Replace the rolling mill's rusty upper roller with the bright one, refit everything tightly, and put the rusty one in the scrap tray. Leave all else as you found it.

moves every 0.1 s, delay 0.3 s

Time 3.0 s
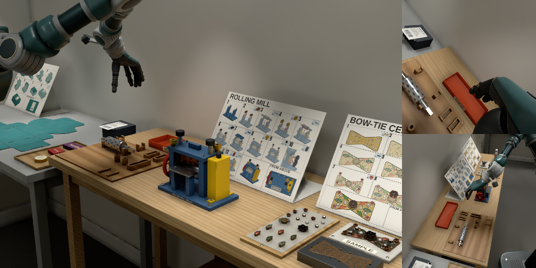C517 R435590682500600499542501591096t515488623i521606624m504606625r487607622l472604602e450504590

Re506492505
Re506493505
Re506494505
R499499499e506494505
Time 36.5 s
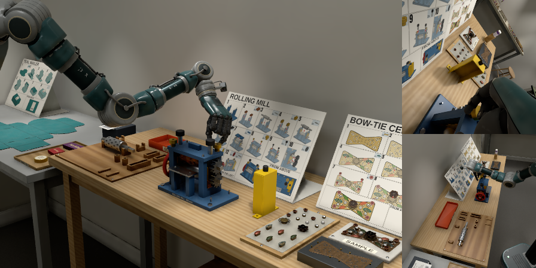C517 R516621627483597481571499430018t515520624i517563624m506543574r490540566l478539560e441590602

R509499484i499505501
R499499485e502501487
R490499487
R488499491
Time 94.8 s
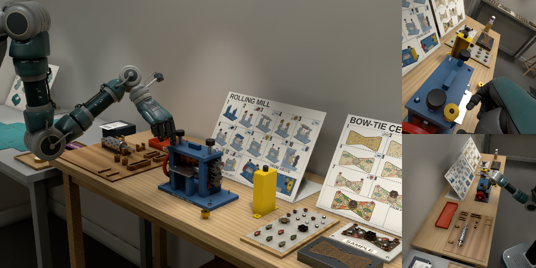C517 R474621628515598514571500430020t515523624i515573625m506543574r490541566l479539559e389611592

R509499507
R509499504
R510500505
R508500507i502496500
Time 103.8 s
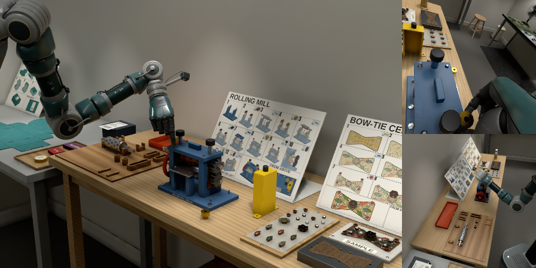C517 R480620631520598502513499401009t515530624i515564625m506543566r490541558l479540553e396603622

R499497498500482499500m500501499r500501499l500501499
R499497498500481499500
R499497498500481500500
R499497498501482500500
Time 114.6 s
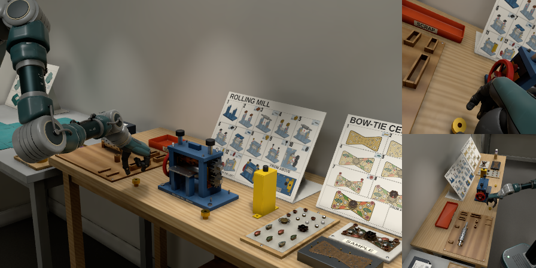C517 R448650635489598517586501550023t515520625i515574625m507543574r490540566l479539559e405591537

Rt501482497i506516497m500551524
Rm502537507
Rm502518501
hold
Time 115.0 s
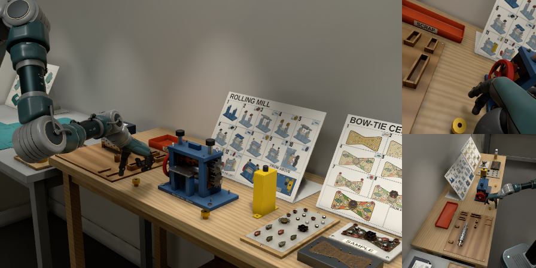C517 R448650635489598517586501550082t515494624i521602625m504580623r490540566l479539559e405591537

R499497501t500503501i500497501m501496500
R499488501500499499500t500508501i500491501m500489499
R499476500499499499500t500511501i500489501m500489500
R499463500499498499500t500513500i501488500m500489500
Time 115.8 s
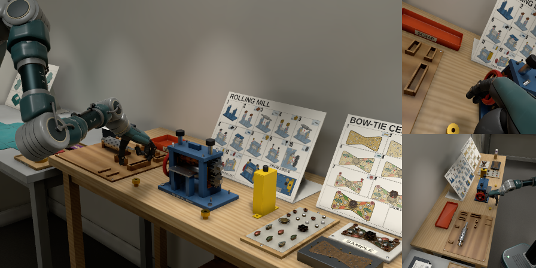C517 R448638635490598516585500552074t515502624i524591625m506591625r490540566l479539559e407589535

R518453497498496497500t500510500i500488500m500488500
R533467494497495496500t500509500i500495500m500495500
R546481492497494496500t500503500i500495500m500496500
R552491490497494496500t500503500
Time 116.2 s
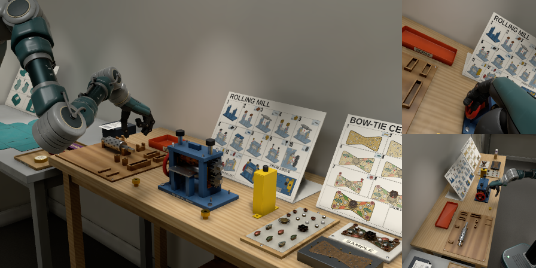C517 R451615635494599513583498556043t515517625i524576626m506575625r490540566l479539559e418583533

R553495490497494495500t500503499i500497499m500497499
R553497490497495495500t501510498i499494499m500495498r500500498l500501498e510496504
R552499490497495495500t500501500i500501500m500501500r500500501l500500501e510499507
R547505490498495496500i500502501m500502501r500500501l500500501
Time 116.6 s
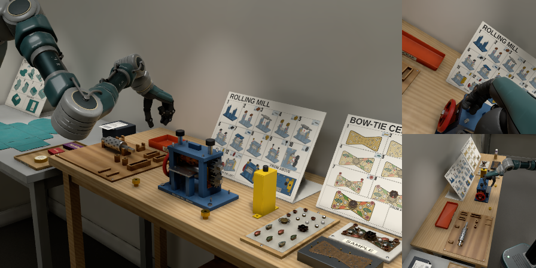C517 R471608631498600508577496563031t515523625i524569626m506569625r490540566l479539559e429574532

R540512492498496496500
R523519495
R508520499t500499500
R500513500500500499500
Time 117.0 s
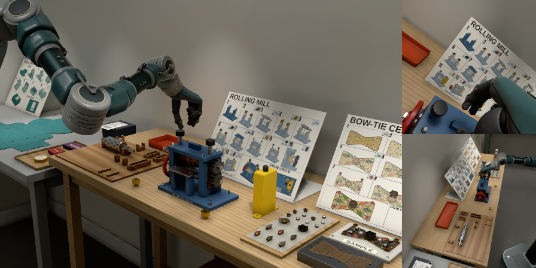C517 R493609626503600505572494569028t515526624i524569626m506569625r490540566l478539560e435571534

hold
hold
R499501500
R499508500
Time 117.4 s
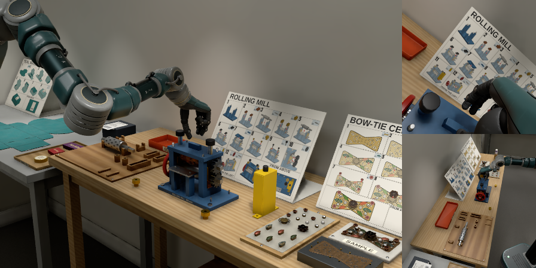C517 R497615626505600504571494570030t515525624i524569626m506569625r490540566l478539560e435572535

R499515499
R499519498
R499518498
R499511498
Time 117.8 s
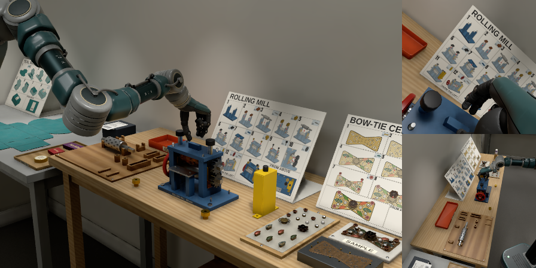C517 R497618625505600504571493570030t515525624i524569626m506569625r490540566l478539560e435573535

R499503500
hold
hold
hold
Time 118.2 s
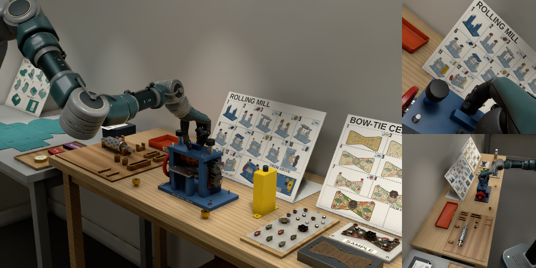C517 R497624624505600504571493570030t515525624i524569626m506569625r490540566l478539560e433575535

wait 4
R499501501
R499503500
R499504500
R499500500
hold
hold
hold
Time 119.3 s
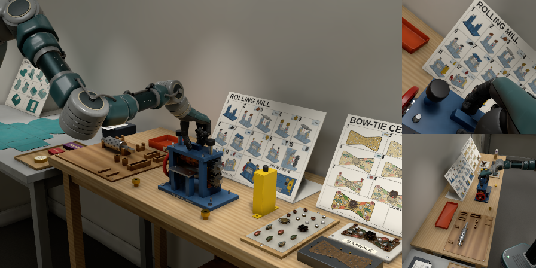C517 R497624624505600504571493570029t515525624i524569626m506569625r490540566l478539560e433575536

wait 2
Rt500502501i500496500m500497500
Rt500504500i500493500m500495500
R498500500t500505500i500493500m500495500
Rt500506500i500493500m500495500
Ri500493500m500495500
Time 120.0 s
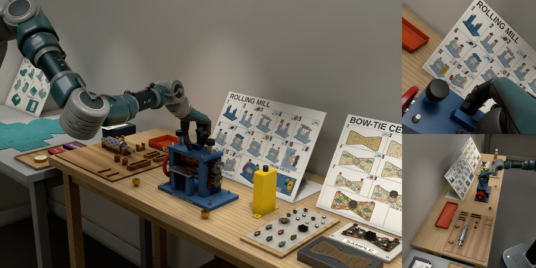C517 R498624624505600504571493570028t515525624i524568626m506569625r490540566l478539560e433575536

Rt500504500i500493500m500495500
Rt500505500i500498499m500495500
Rt500505500m500499500
Rt501512496i498489497m499494497r500500499
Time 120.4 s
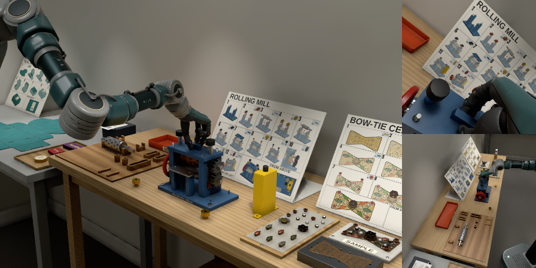C517 R497624624505600504571493570015t515531625i524560626m506562625r490540566l478539560e433575536

Rt505534483i495477491m499483490r500500497l501500498
Rt509550465i492467483m498473483
R499499501t510554458i489466480m497472481r500500497l501500497
Rr500500497
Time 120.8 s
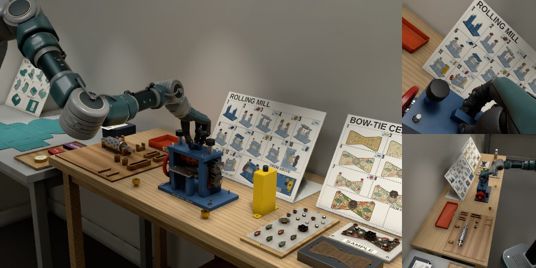C517 R497624624505600504571493570010t515534625i524559626m506560626r490540566l478539560e433575536

Rl501500497
Rt511552459r500500497
hold
Ri490465479r499500497l500500498
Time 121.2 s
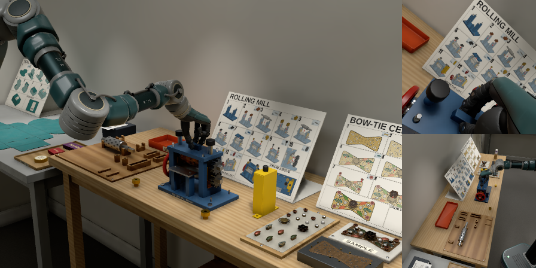C517 R497624624505600504571494570007t514536624i525557626m507558625r491540562l479539556e433575536

hold
R499495500
R499491500r500501499l500501499
R499486501
R498482501
R498481500r500501499l500501499
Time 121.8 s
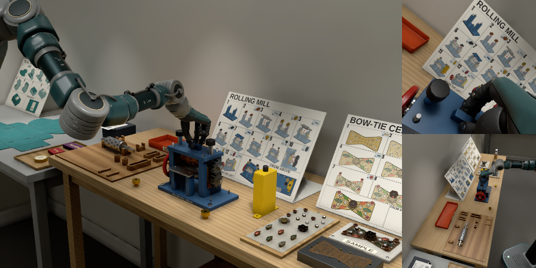C517 R497624624505600504571494570007t515536624i525557626m507558625r490540558l479539553e433575535

R498480500
R499482500
R499486500r500502499l500501499
hold
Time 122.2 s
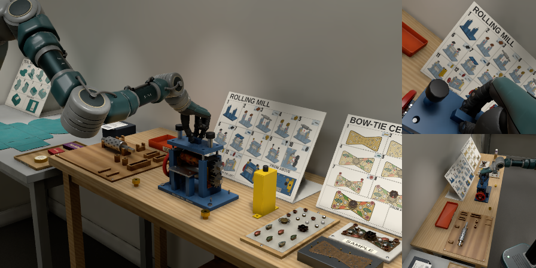C517 R497618624505600504571494570007t515536624i525557626m507558625r490541557l478541552e433573535

R498495501
hold
hold
R495497502
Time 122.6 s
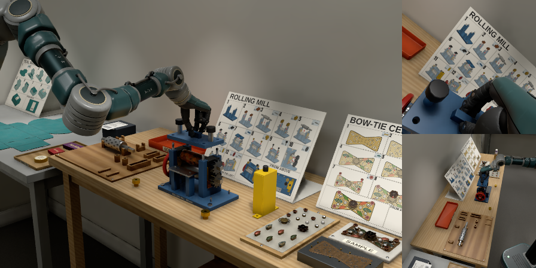C517 R498614624505600504571494570007t515536624i525557626m507558625r490543556l478542551e434572534

R490497504
R485497506
R482497508
R481497509
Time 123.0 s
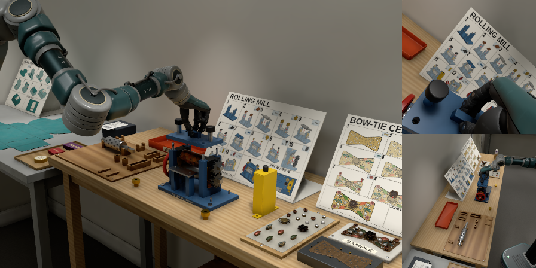C517 R496614625505600504571493570007t515536624i525557626m507558625r490543556l478542551e434572534

R481498509
R480498508
R480497509
R480497509
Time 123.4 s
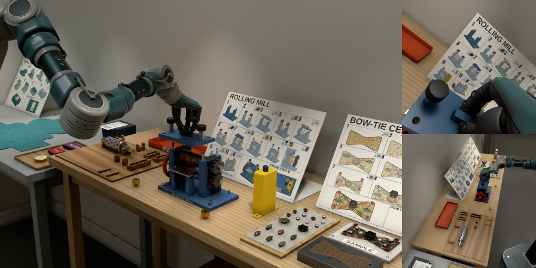C517 R489614628505600504571494570007t515536624i525557626m507558625r490543556l478542551e433574535

R480497509
R480497508
R480497509t512552459i491464478r499500500
R480497509
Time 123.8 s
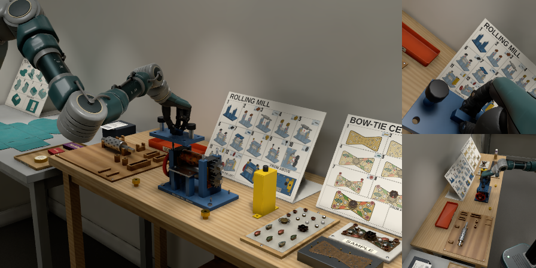C517 R481614632505600504571493570007t515536624i525557626m507558625r490543556l478542551e431577536

R480497509e500504503
R481497509e501503503
R481497509e500505504
R480497509e499506505
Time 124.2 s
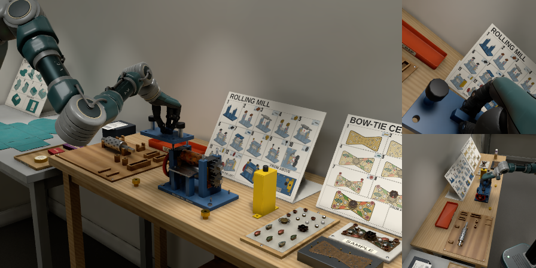C517 R473614636505600504571493570007t515536624i524558626m507558625r490543556l478542551e430580538

R480497508e498506505
R480498508e498506505
R480500509e499507506
R480501509e498507506
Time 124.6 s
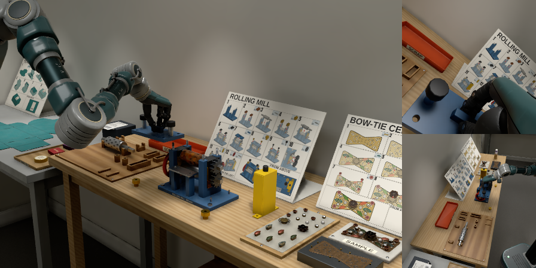C517 R466614640505600504571493570007t516536624i524558626m507558625r490543556l478542551e429582540

R481503508e497507506
R481504508e496507505
R482506508501500500500e496507505
R483507508e495507505
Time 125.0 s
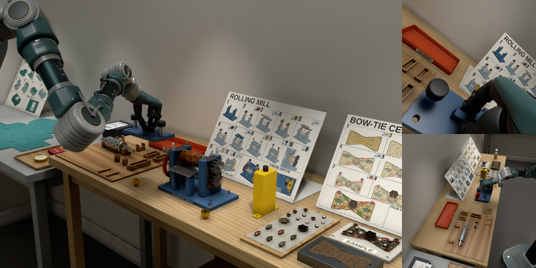C517 R458616643505600504571494570007t516536624i524558626m507558625r490543556l478542551e428585543

R483508507e494508506
R483509506e494507506
R484509506
R484509506
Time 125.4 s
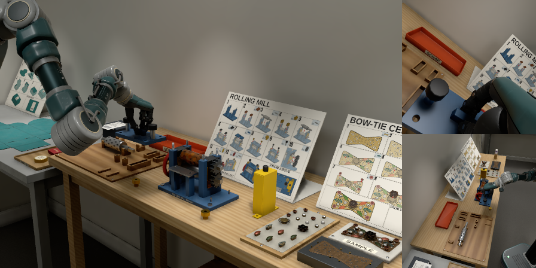C517 R451620647505600505571493570007t516536624i524558626m507558625r490543556l478542551e425589545

R484510507
R485510507
R485511506
R485511506
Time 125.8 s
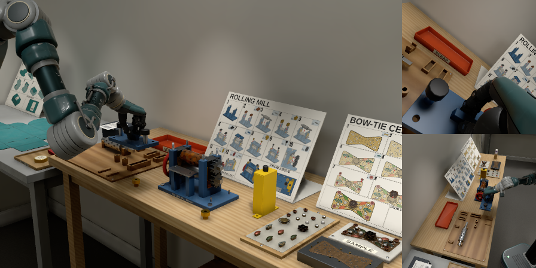C517 R444625650506600504571493570007t516536624i524558626m507558625r490543556l478542551e422592548

R485511506t510552460m498473483
R485510506
R485511506
R485511506
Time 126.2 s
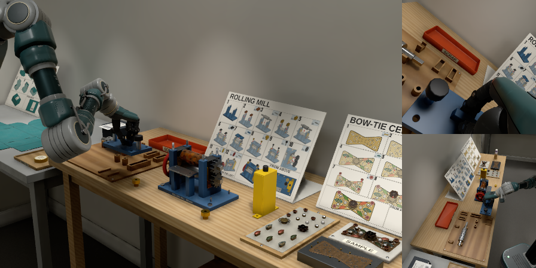C517 R438631653505600505571493570007t516536624i524558626m507558625r490543556l478542551e417596550

R486511506
R485510506
R485511506
R485511506e493504506
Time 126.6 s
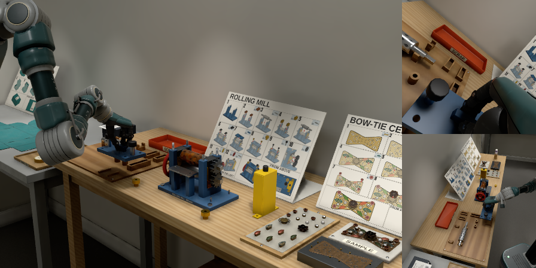C517 R432637655505600504571493570007t515536624i524558626m506558625r490543556l478542551e412599553

R485511505e494504506
R486511505e492504506
R487511505e491504506
R489511505e493503505
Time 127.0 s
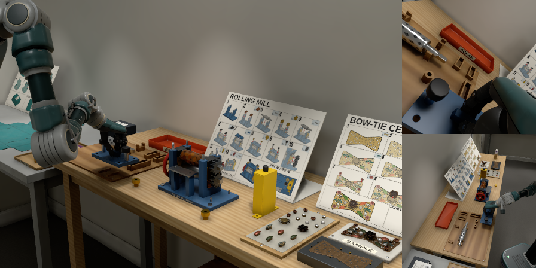C517 R427643658506600504571493570007t515536624i524558626m506558625r490543556l478542551e408602555

R492511503e495503503
R495509501e497502502
R497506500e499500501
R498502499e500499500
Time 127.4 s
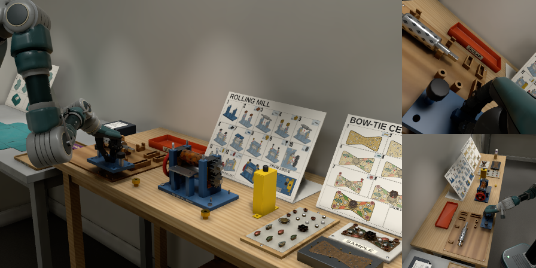C517 R422649661506600504571493570007t515536624i524558626m506558625r490543556l478542551e404603557

Re501500500
hold
hold
hold
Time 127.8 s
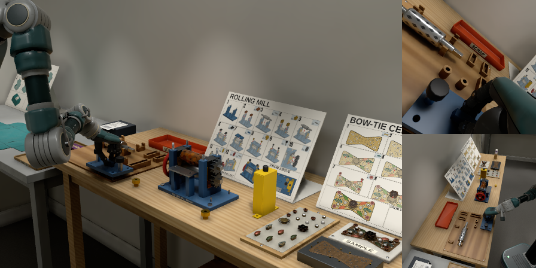C517 R421652661505600504571493570007t515536624i524558626m506558625r490543556l478542551e402604558

hold
R499497498
hold
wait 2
R499498499
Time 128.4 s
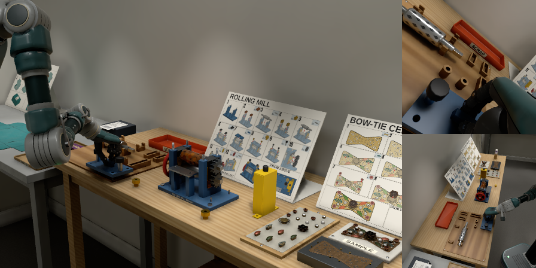C517 R421652661505600504571493570007t515536624i524558626m506558625r490543556l478542551e403604557

R499500499
R499501499
R499502499
R499502499
R499502499
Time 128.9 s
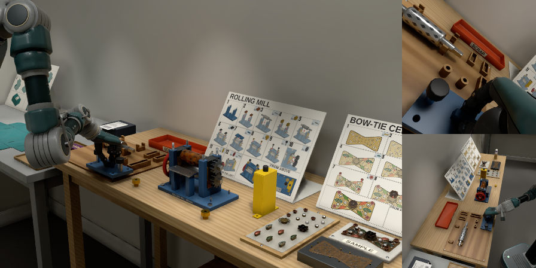C517 R421653660505600505571493570007t515536624i524558626m506558625r490543556l478542551e402604557

R499497499
Rt509552460i492464477
hold
hold
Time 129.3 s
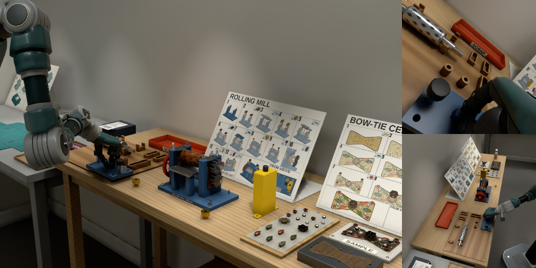C517 R421654660506600505571492570007t515536624i524558626m506558625r490543556l478542551e402604557

hold
hold
Rt511552462i492466480m498474483
R498500500t504529487i496482492m500486493
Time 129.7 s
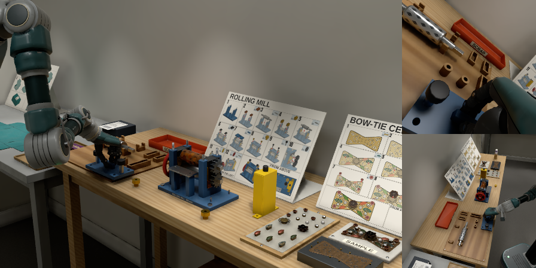C517 R421654660505600505571493570007t514536624i524557626m506558625r490543556l478542551e402604557

Rt500499500i499500500m499500500
Ri500501500m499501500
R499500499t501499500i501502500m499501500
Rt501499499i500502499m500501499
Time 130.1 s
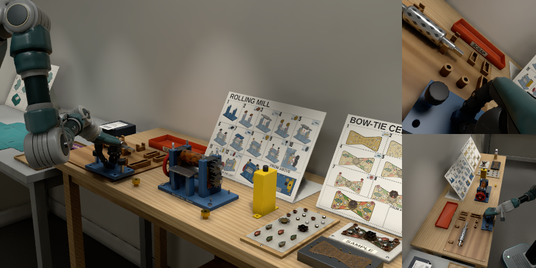C517 R421654661506600505571493570008t513535624i523557626m507558625r490543556l478542551e402604557

Rt501498499i500503499m499503499
Rt501493500i500508500m500509500r500499502l500499501
Rt501494501i500507500r500498506l501498505
Rt501497501i500504500m501503500r500499504l501498504
